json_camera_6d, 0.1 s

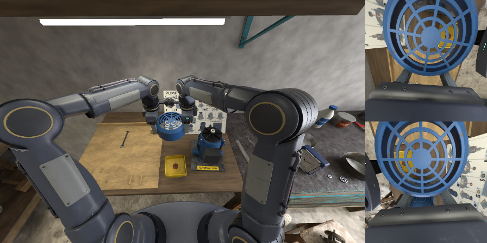R 19 18 643, 0 69 73, -3 -73 69, 66. L -134 23 640, -1 69 72, 3 72 -69, 67. Base. Camera 1575, 0 -69 -73
{"right": {"position": [0.019, 0.018, 0.643], "rotation": [-1.000, 0.023, -0.022, -0.031, -0.728, 0.685], "gripper": 0.066}, "left": {"position": [-0.134, 0.023, 0.640], "rotation": [0.999, -0.020, 0.027, 0.033, 0.723, -0.690], "gripper": 0.067}, "base": [0.000, 0.000, 0.000]}

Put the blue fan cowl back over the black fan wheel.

{"right": {"position": [0.057, 0.000, 0.613], "rotation": [-1.000, 0.023, -0.021, -0.031, -0.727, 0.686], "gripper": 0.066}, "left": {"position": [-0.089, 0.004, 0.611], "rotation": [1.000, -0.020, 0.017, 0.026, 0.724, -0.689], "gripper": 0.066}, "base": [0.000, 0.000, 0.000]}
